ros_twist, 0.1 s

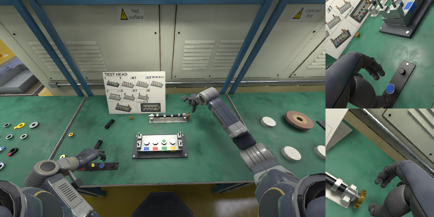R 624 -201 125, 0 0 -100, 100 2 0, 40, tips 15 19 124, 24 74 126, 6 74 125, -10 40 66, -21 39 60. L 307 322 65, 0 -1 -100, -88 48 -1, 36, tips 15 -21 124, 24 -73 126, 7 -72 125, -10 -40 66, -22 -39 59. Base. Camera 111 -1 710, 66 -1 -75, -2 -100 0

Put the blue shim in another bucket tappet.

right_twist: {linear: {x: 0.000, y: 0.000, z: 0.000}, angular: {x: 0.00, y: 0.00, z: 0.00}}
right_gripper: {position: 0.040}
right_thumb: {thumb_x: 0.000, thumb_y: 0.000, thumb_z: 0.000}
right_index: {index_x: 0.000, index_y: 0.000, index_z: 0.000}
right_middle: {middle_x: 0.000, middle_y: 0.000, middle_z: 0.000}
right_ring: {ring_x: 0.000, ring_y: 0.000, ring_z: 0.000}
right_little: {little_x: 0.000, little_y: 0.000, little_z: 0.000}
left_twist: {linear: {x: -0.007, y: 0.005, z: -0.017}, angular: {x: 0.00, y: 0.00, z: 0.00}}
left_gripper: {position: 0.036}
left_thumb: {thumb_x: 0.000, thumb_y: 0.000, thumb_z: 0.000}
left_index: {index_x: 0.000, index_y: 0.000, index_z: 0.000}
left_middle: {middle_x: 0.000, middle_y: 0.000, middle_z: 0.000}
left_ring: {ring_x: 0.000, ring_y: 0.000, ring_z: 0.000}
left_little: {little_x: 0.000, little_y: 0.000, little_z: 0.000}
cmd_vel: {linear: {x: 0.000, y: 0.000}, angular: {z: 0.00}}
